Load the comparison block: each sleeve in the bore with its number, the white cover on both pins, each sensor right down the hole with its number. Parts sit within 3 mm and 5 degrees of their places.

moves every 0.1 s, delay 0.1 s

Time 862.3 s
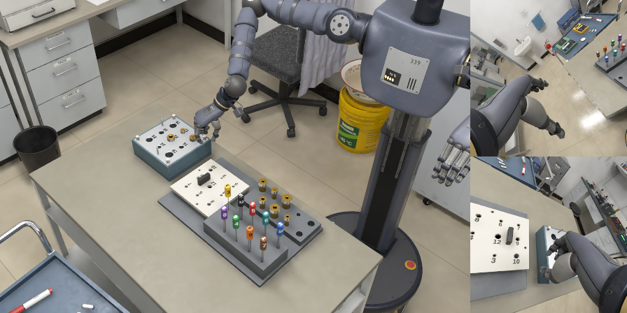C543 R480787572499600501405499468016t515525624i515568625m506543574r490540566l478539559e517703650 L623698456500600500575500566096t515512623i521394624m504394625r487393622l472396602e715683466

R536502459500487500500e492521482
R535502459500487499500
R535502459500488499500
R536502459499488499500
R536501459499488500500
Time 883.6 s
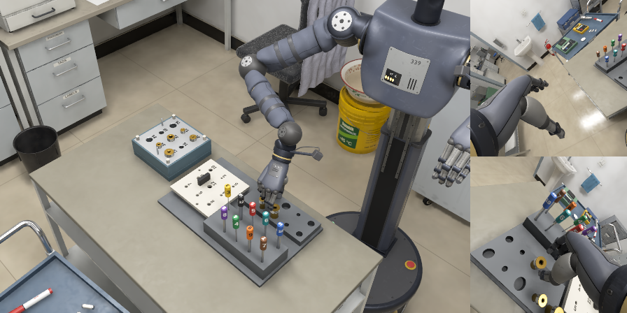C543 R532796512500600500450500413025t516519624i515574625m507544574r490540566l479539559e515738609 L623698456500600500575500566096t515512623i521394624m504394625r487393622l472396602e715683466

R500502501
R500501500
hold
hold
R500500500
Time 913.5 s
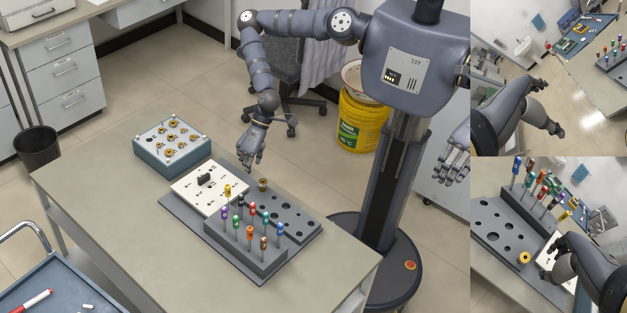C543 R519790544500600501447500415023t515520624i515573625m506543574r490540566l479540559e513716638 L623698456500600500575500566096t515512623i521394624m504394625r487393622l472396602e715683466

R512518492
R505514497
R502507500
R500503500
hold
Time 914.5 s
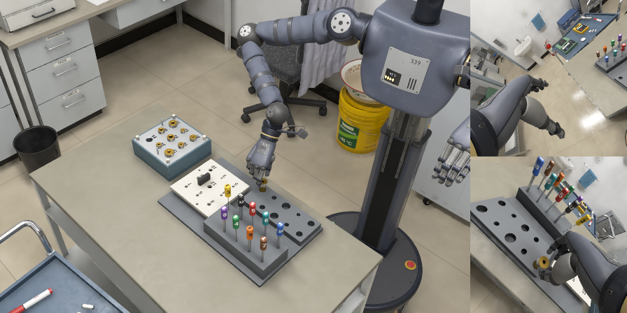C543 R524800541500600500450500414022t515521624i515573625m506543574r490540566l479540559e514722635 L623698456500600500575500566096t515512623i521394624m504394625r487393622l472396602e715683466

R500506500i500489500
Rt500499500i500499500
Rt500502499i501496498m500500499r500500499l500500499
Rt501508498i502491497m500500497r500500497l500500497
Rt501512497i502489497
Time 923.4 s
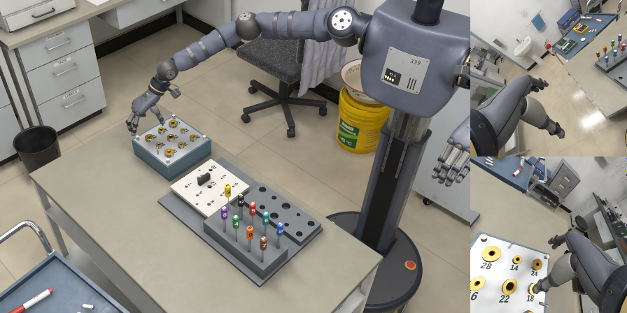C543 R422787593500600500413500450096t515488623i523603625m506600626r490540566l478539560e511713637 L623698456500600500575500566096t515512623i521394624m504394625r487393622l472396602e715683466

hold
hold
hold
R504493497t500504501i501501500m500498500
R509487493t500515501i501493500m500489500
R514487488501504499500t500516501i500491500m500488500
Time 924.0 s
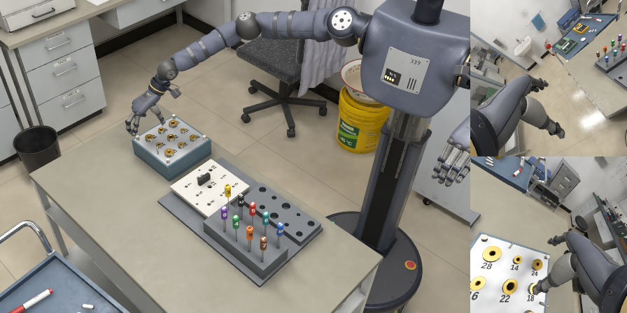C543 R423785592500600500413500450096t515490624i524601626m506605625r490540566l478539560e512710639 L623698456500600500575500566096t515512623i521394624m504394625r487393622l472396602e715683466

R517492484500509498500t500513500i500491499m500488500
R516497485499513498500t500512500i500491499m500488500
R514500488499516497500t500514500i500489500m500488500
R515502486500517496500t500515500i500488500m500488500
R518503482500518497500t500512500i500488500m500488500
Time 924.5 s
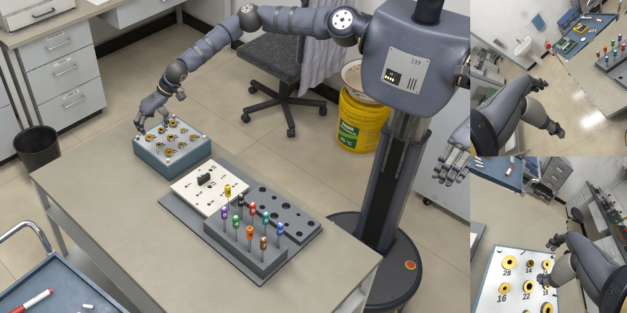C543 R432782585504600500405503470055t515514624i524584625m506584625r490540566l478539560e512708641 L623698456500600500575500566096t515512623i521394624m504394625r487393622l472396602e715683466

R521503480499518497500t500509500i500488500m500488500
R523502479499518497500t500508500i500488500m500488500e497500493
R524502479499517497500t500500499i500499500m500499500
R523503479500517497500t501506499i500497499m500497499r500500499l501500499
R523505479500518497500t500499500i500499500m500499500r500500501l501500500
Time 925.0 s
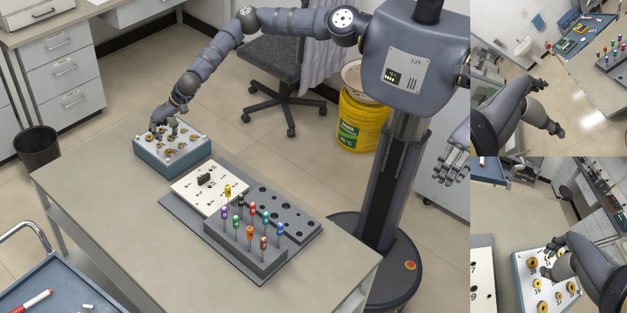C543 R444784574508600497400508502030t515525624i524570625m506570625r490540566l478539560e511709637 L623698456500600500575500566096t515512623i521394624m504394625r487393622l472396602e715682466

R523504479499518497500t500504499i500495499m500495499r500500499l500500499
R524504479499517496500t500508498i499494499m500495499r500500497l500500498
R524503479500517496500t500499500i500501500m500501500r499500500l500500501
R524503479500517497500t500502500i500499500m500499500r499500500l501500500
R523504479500517497500t500497502i501501501m500500501r500500502l500500502
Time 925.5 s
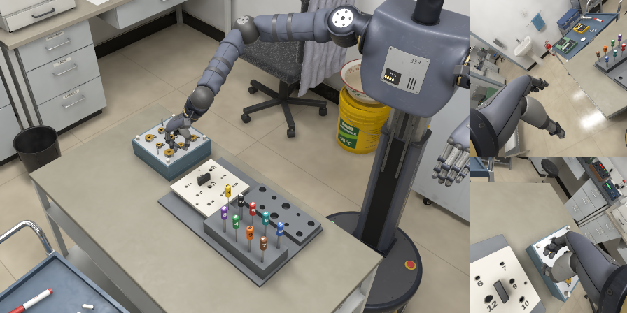C543 R457786563512599492407514534021t515530623i523566625m506567624r490540565l479539559e509715628 L623698456500600500575500566096t515512623i521394624m504394625r487393622l472396602e715682466

R521504481500517497500t500501500m500499500l500500501
R519504483499517497500t500498501m500500501
R516504486499517497500
R514505488500517496500
R517510485500513497500e499508481
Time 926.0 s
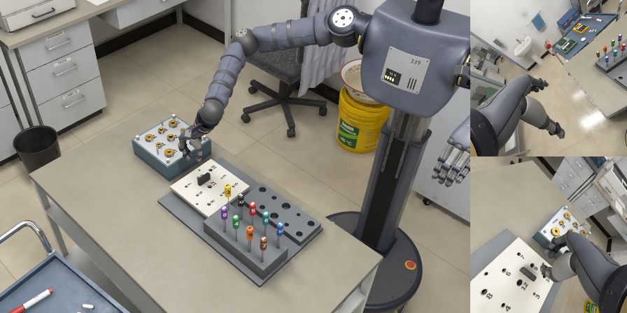C543 R468788554514598487423519561023t515528624i524566625m506566626r490540566l479539560e508721618 L623698456500600500575500566096t515512623i521394624m504394625r487393622l472396602e715682466

R519517483500508498500e501509484
R514520488e502510488
R506521495500501500500
R501514500
R500507501
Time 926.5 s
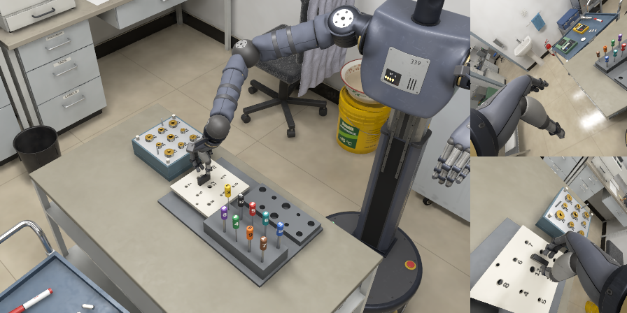C543 R474797548515598485431521569023t515528624i524566625m506566626r490540566l479539560e509725612 L623698456500600500575500566096t515512623i521394624m504394625r487393622l472396602e715683466

R500503501
hold
hold
hold
hold
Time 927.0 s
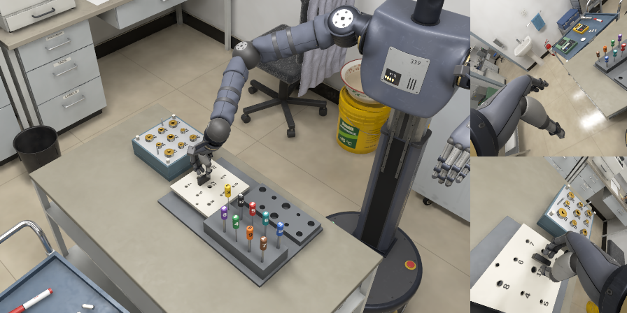C543 R474798548515598485431521569023t515528624i524566625m506566626r490540566l479539560e509726612 L623698456500600500575500566096t515512623i521394624m504394625r487393622l472396602e715683466

R498506501
R497512501
R498514500
R500513500t500505500i500496500m500495500
R501510500i500495500m500494500
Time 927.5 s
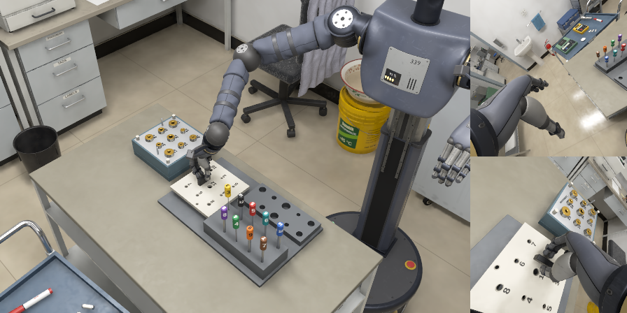C543 R473804548515598485431521569021t515529625i524565625m506565626r490540566l479539560e510728611 L623698456500600500575500566096t515512623i521394624m504394625r487393622l472396602e715683466

R501505500t500505500i500495500m500494500
R500502500t500505500i500494500m500494500
Rt500502500i500494500m500499500
Rt500505498i499497499m500497498
Rt501516494i498494497m499492496r500500498l500500498
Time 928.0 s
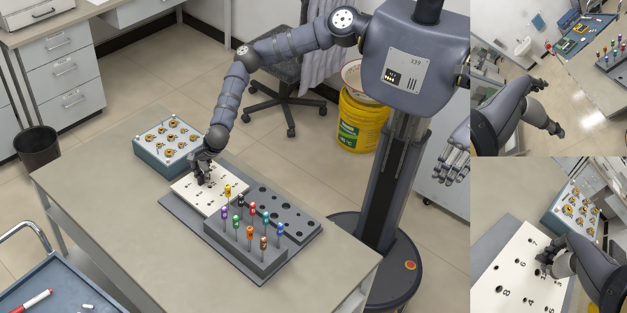C543 R473805548515598485431521569012t515533625i524559626m507560626r490540566l479539560e510728610 L623698456500600500575500566096t515512623i521394624m504394625r487393622l472396602e715683466

Rt503526489i497489495m499488494r500500497l501500497
Rt503528488i497487495m499487494r500500497
Ri498487495m499486494r500500497l501501497
Rr500500497
R500499501r500500497l500500498
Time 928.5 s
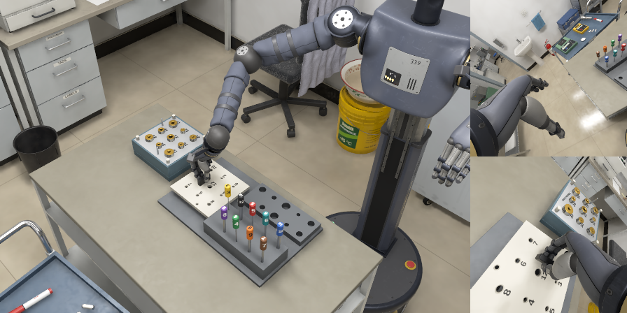C543 R473805548515598485431521569009t515535624i524559625m506559625r490540562l479540556e510729610 L623698456500600500575500566096t515512623i521394624m504394625r487393622l472396602e715683466

R500496501r500500497l500500498
R500490500
R500481500r500501497l500501498
R500471500
R500464500
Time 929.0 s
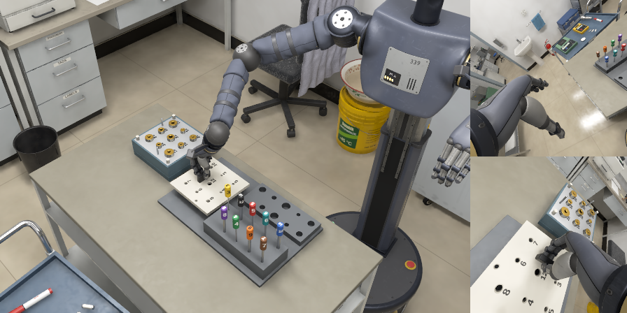C543 R473798548515598486431521569009t515535624i524559625m505559625r490541558l478541553e510726612 L623698456500600500575500566096t515512623i521394624m504394625r487393622l472396602e715683466

R499457501r500501499l500501498
R497455504e494479509
R490461514
R483472525r499501499
R478484533
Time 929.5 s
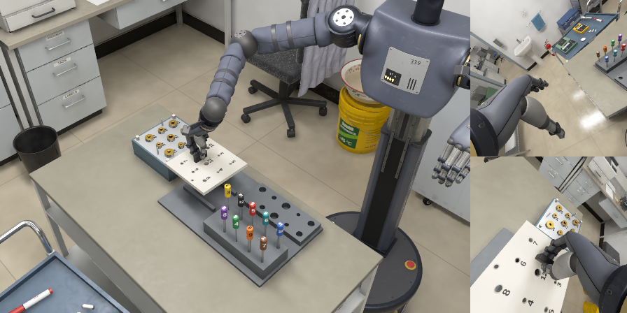C543 R469778554514598486431520569009t515535624i524559625m505559625r490542556l478541551e507717619 L623698456500600500575500566096t515512623i521394624m504394625r487393622l472396602e715683466

R475493536
R474499538
R473499538
R474499538
R475499537
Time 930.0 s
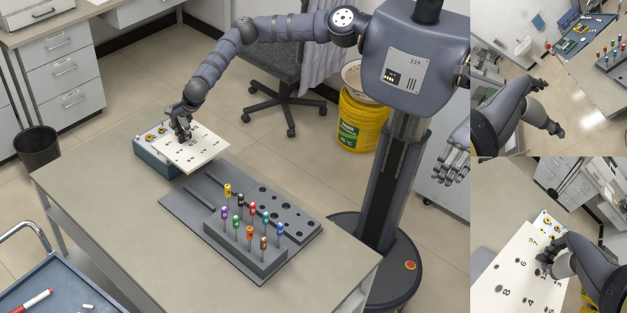C543 R455777574515598485431521569009t515535624i524559625m505559625r490542556l478542551e509712631 L623698456500600500575500566096t515512623i521394624m504394625r487393622l472396602e715683466

R475500537
R474500538
R473501538
R475504536
R482509528
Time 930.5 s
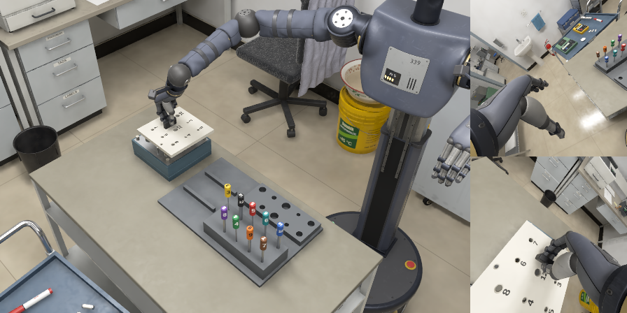C543 R440778594515598485431521569009t515535624i524559625m505559625r490542556l478542551e511709636 L623698456500600500575500566096t515512623i521394624m504394625r487393622l472396602e715683466

R489512517
R495510507
R499505502
hold
R501499500
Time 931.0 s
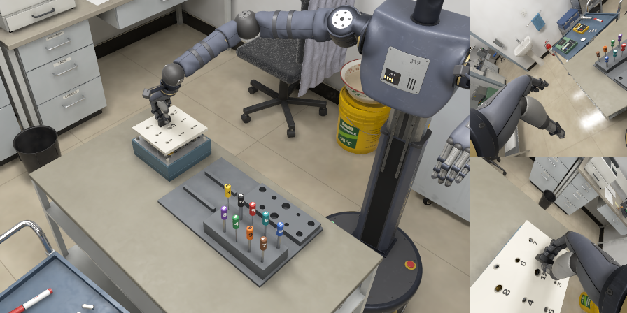C543 R437783599515598485431521569009t515535624i524559625m505559625r490542556l478542551e511711636 L623698456500600500575500566096t515512623i521394624m504394625r487393622l472396602e715683466

hold
hold
hold
R500499500500499500500
R500499499501498500500
R501500499
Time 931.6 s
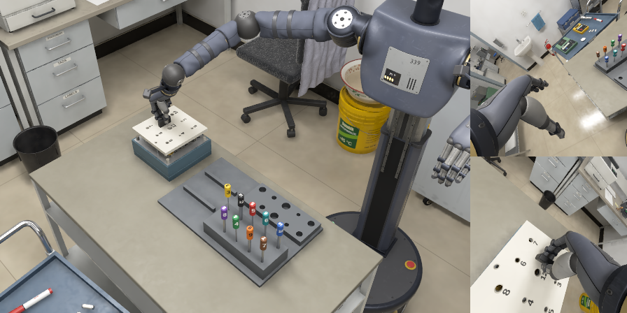C543 R437783599515598486430520568009t515535624i524559625m505559625r490542556l478542551e511711636 L623698456500600500575500566096t515512623i521394624m504394625r487393622l472396602e715683466

R501502499501499500500
R501504500
R500504500
R500504500
R501504500
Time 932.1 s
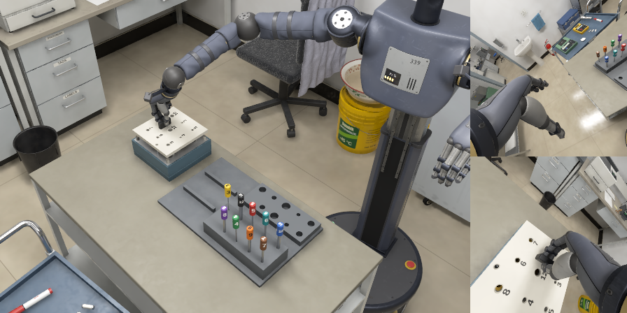C543 R437786598515598488429519568009t515535624i524559625m505558625r490542556l478542551e511712635 L623698456500600500575500566096t515512623i521394624m504394625r487393622l472396602e715683466

R501504501
R501504500e498497498
R500504500e499499498
R500503500t502526489i497486495m500487493r500501500e499501498
R501504500
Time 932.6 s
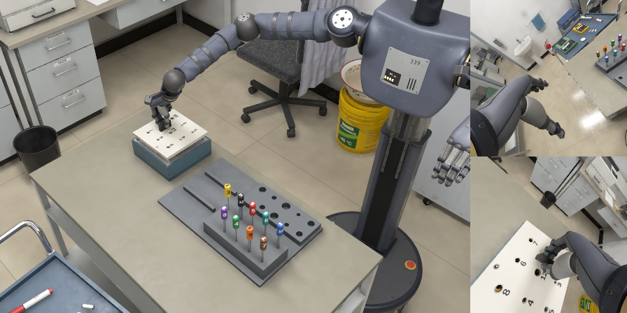C543 R437789598515598488429519568009t515535624i524559625m506558625r490542556l478542551e510712634 L623698456500600500575500566096t515512623i521394624m504394625r487393622l472396602e715683466

R501504500
R501503501
hold
hold
R500501500t501514495i499493497m500494497
Rt500499500i500499500m500499500
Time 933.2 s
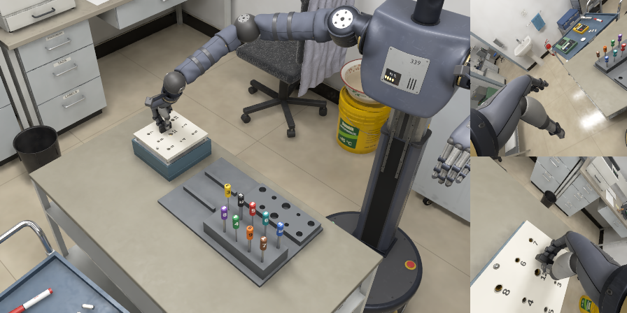C543 R437790599515598488429519568010t515534624i523558625m507558625r490543556l478542551e510713634 L623698456500600500575500566096t515512623i521394624m504394625r487393622l472396602e715683466

R501500500t500499500i500502500m500502500
Rt500498500i500503500m500503500
Rt500497500i500504500m500504500
Rt500495500i500505500m500505500r500499502l500499501
Rt500497500r500500504l501497503
Ri500502500r500499503l501498505
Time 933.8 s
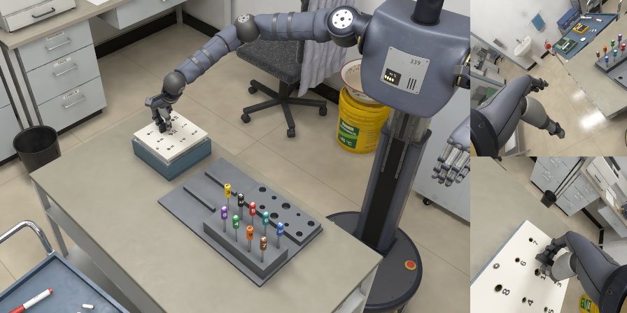C543 R437790599515598487429519568021t515529624i523564625m507564625r490542557l478541551e510713634 L623698456500600500575500566096t515512623i521394624m504394625r487393622l472396602e715683466

R500496500r500498506
R500491500r500498505l500500502
R499483500r500499505l500501503
R500476500r500500502l500500504
R501476500r500500502l500500503
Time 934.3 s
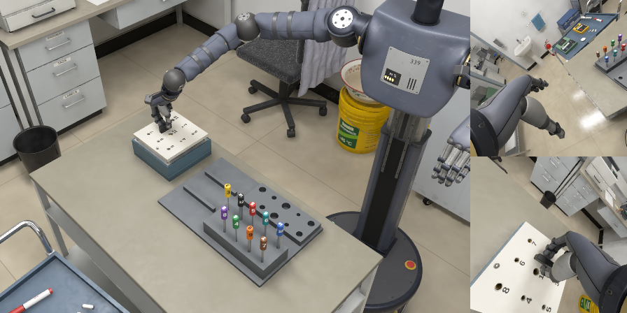C543 R437785599515598487429519568022t515528624i523565625m507565625r490540565l478539557e510710635 L623698456500600500575500566096t515512623i521394624m504394625r487393622l472396602e715683466

R500481500
R500488500
R500495500l501500500
hold
hold
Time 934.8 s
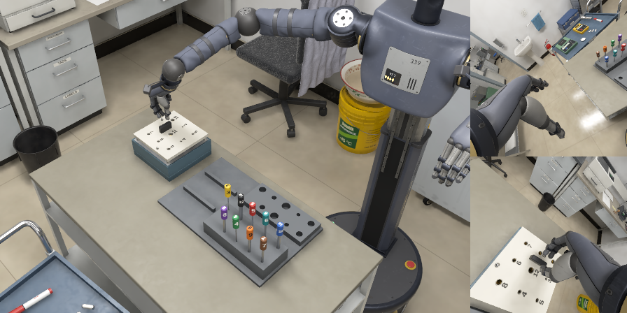C543 R437778599515598487429519568022t515528624i523565625m507565625r490540566l479539559e511708637 L623698456500600500575500566096t515512623i521394624m504394625r487393622l472396602e715683466

Rt500499500i500502500m500499500
Rt500491502i499512502m499492494
Rt499477502i497525502m498479476
Rt500468500i495531500m499479459
Rt501470497i495527496m500489463
Ri495515496m501500476
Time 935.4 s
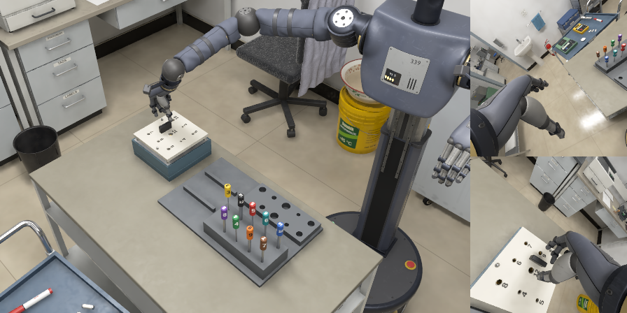C543 R437778599515598487429519568053t515501626i520595627m505543591r490540566l479539559e511708637 L623698456500600500575500566096t515512623i521394624m504394625r487393622l472396602e715683466

Rt500491498m501501489
Ri498505498
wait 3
R500499500
hold
hold
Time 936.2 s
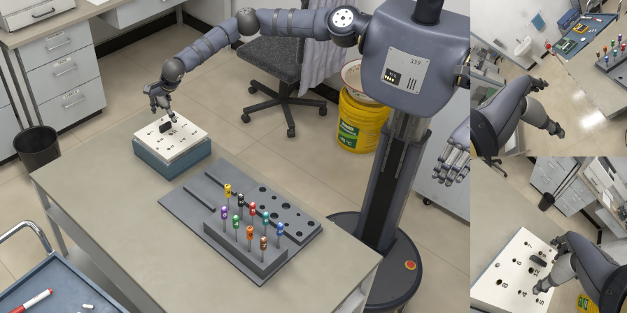C543 R437778598515598487429519568070t515488623i516603625m506543575r490540566l479539559e511708637 L623698456500600500575500566096t515512623i521394624m504394625r487393622l472396602e715683466

R503492496t500513502i499492501
R507484490t500516502i499488501
R514484482500497501500t500514501i500490500
R520488476500493501500t500509499
R523492471500488501500t500509499i500493499
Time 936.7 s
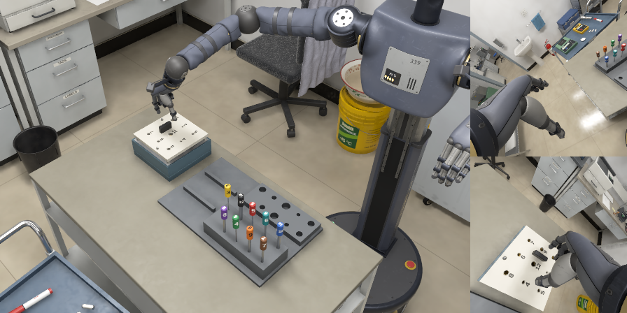C543 R443772591514598488426519564047t515505625i515590626m506543575r490540566l479539559e511706638 L623698456500600500575500566096t515512623i521394624m504394625r487393622l472396602e715683466

R524496468500485502500t500511500i500489500
R528498463500484502500t500512500i500489500
R531497458500484502500t500510500i500489500
R533496456500484501500t500509500i500488500
R533497455499484501500t500498500i500498500
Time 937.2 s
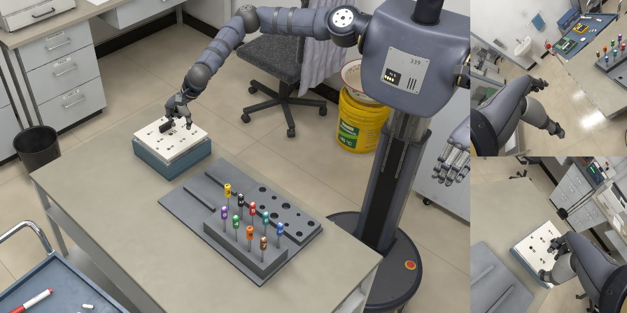C543 R458770571513599492410515540023t515521624i515574626m506543575r490540566l479539559e511708637 L623698456500600500575500566096t515512623i521394624m504394625r487393622l472396602e715683466

R533497456499484502500t501506499i501491499m500500499r500500499l500500499e495504486
R533497456500484502500t500502500i500496500m500501500r501500500l500500501
R533496456500484502500t500504500r500500501
R534497456500484502500t500502500i500497500r499500500l500500501
R533497456499485502500t501513497i502487496m500500498r499500498l500500498
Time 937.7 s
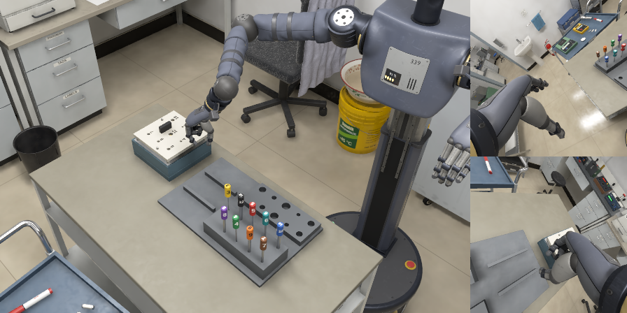C543 R477768547511599496401511511017t515524624i515567626m506544574r490540566l479539560e508712627 L623698456500600500575500566096t515512623i521394624m504394625r487393622l472396602e715683466

R533497457500485502500t500501500i499500500m500499500r500500499l500500499
R534497457500484502500i499504501
R534497456500484502500m500500501r500500501e497508468
R533497456499484502500e498506466
R533497456499484502500e500507465
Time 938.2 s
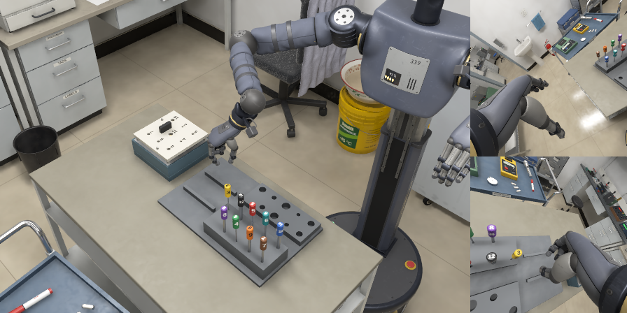C543 R495766524508600498402507482015t515526624i515567626m506544574r490540566l478539559e506717610 L623698456500600500575500566096t515512623i521394624m504394625r487393622l472396602e715683466

R533497457500484502500i500501500e502508464
R533497457500485502500e503506462
R533497456499485502500
R534497456499484502500
R534496457500484502500
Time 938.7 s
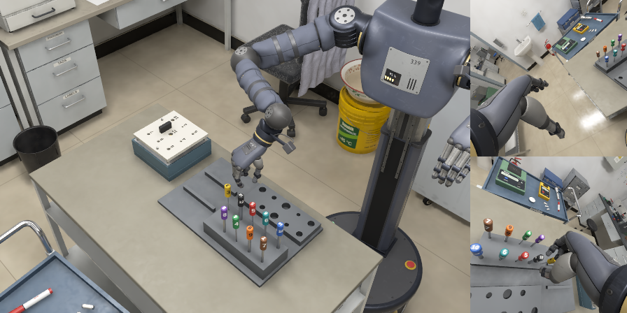C543 R513765500504600500411503454015t515525624i515568626m506544574r490540566l478539559e509721590 L623698456500600500575500566096t515512623i521394624m504394625r487393622l472396602e715683466

R533496458500484502500
R529498463499484502500e509498469
R525500468499484502500
R523505470499488501500
R521513472500493501500
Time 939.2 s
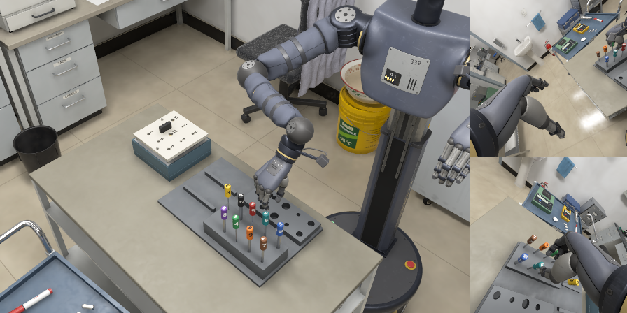C543 R528764481501600500427501431015t515525624i515568626m506544574r490540566l478539559e515721573 L623698456500600500575500566096t515512623i521394624m504394625r487393622l472396602e715683466

R514519482
R506521493499499500500
R501515499
R499507501
R499502501
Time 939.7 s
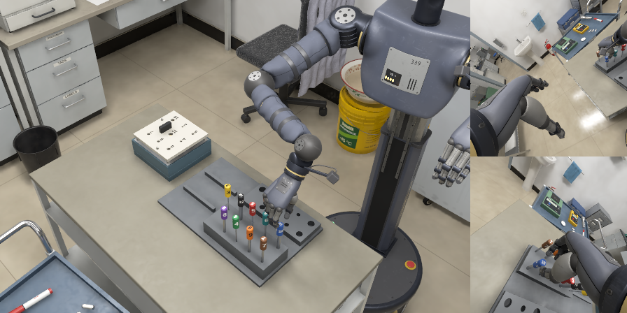C543 R532773476500600500429500429015t515525624i515568626m506544574r490540566l478539559e518726569 L623698456500600500575500566096t515512623i521394624m504394625r487393622l472396602e715683466

R500501501
hold
hold
hold
hold
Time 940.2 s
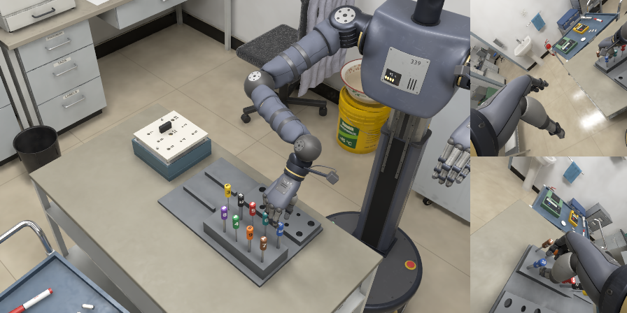C543 R532773476500600500429500429015t515525624i515568626m506544574r490540566l478539559e518726569 L623698456500600500575500566096t515512623i521394624m504394625r487393622l472396602e715683466

hold
hold
R499505500
R499511500
R499514500
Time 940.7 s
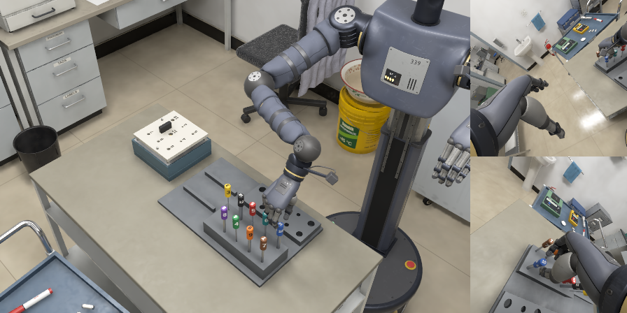C543 R532775476500600500429500429015t515525624i515568626m506544574r490540566l478539559e519727569 L623698456500600500575500566096t515512623i521394624m504394625r487393622l472396602e715683466

R500513500t500504500i500495500
R500509501t500505500i500494500e500500501
R500505500t500505500i500494500
Rt500504500i501494500
Rt500504500i501494500
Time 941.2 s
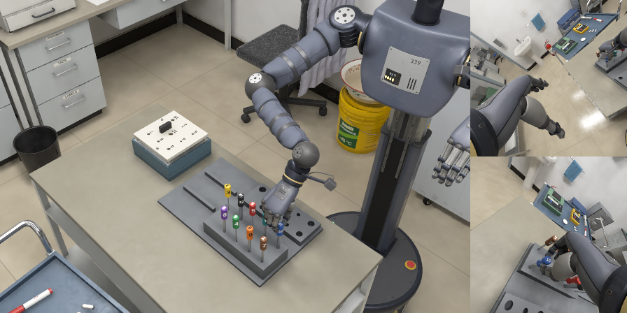C543 R532779476500600500429500429008t515530624i516562626m506544574r490540566l478539559e519728570 L623698456500600500575500566096t515512623i521394624m504394625r487393622l472396602e715683466

Rt500504499i501494498
Rt501510497i501490496m500500497r500501498l501500498
Rt501515495i502486494r500500497
Ri502487495m500500497l501501497
Rt501515495i502486495m500500497r500500497
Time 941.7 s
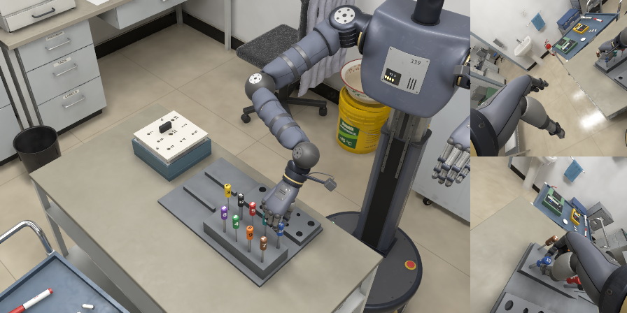C543 R532779476500600500429500429006t515531624i516560625m506544571r490540563l479540557e519728570 L623698456500600500575500566096t515512623i521394624m504394625r487393622l472396602e715683466

R500496501m500500497r500500497l501500498
R500487501t501514496m500500497l500500498
R500477500m500500497r500500497l500500498
R500463500
R500451500m500500497r500501497l500501498
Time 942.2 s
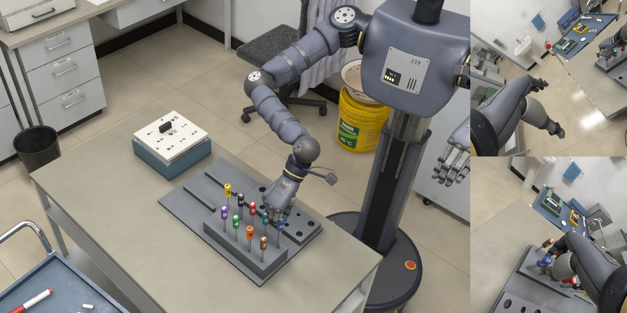C543 R532770476500600500429500429006t515531624i516560625m507544567r490540559l479540554e518724569 L623698456500600500575500566096t515512623i521394624m504394625r487393622l472396602e715683466

R500445500e493474495
R500445502m500500497r500501498l500501498e494472494
R497445505e494473497
R493446511e492475504
R487452520501501500500m500501499r500501499e489477513
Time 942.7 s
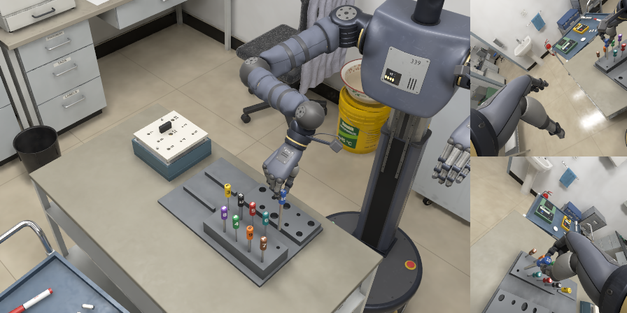C543 R530740478500600500429500429006t515531624i516560625m507544564r490541557l478541551e514710568 L623698456500600500575500566096t515512623i521394624m504394625r487393622l472396602e715683466

R481460529501503500500
R476474537500508500500
R473488542500513500500r499502499
R471498545501514500500
R471504546501512500500
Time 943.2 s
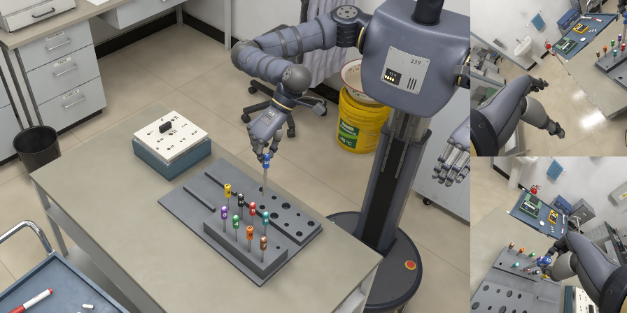C543 R517728498500600500419500442007t515531624i516560625m507545563r490543556l478541551e507706584 L623698456500600500575500566096t515512623i521394624m504394625r487393622l472396602e715682466

R471507547500511500500e491500547
R470506547500510500500
R470506547501510499500
R471506547501510499500
R471506547500510500500
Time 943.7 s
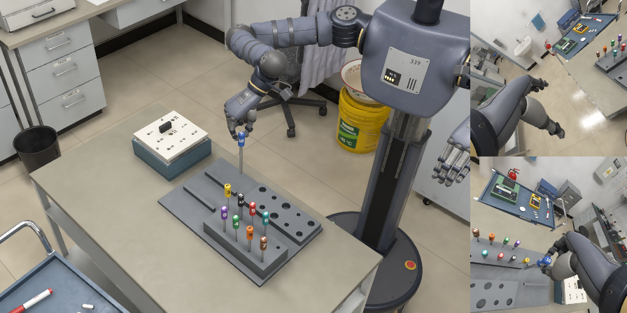C543 R501732523500600500409500459007t515531624i516560625m507545563r490543556l478541551e504706610 L623698456500600500575500566096t515512623i521394624m504394625r487393622l472396602e715683466

R470505547500510500500
R470506547501510500500
R471506547501511500500
R471506547500511500500
R470505546500510500500
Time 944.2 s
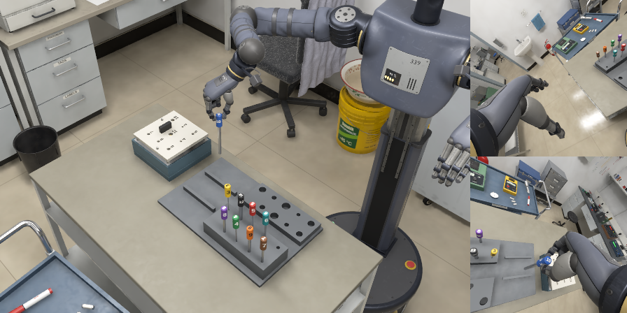C543 R484735549501600500403501477007t515531624i516560625m507545563r490543556l478541551e509702635 L623698456500600500575500566096t515512623i521394624m504394625r487393622l472396602e715683466

R470505547501510501500
R471505547500510501500
R471506547500510500500
R470506547500510500500
R470506547500511500500
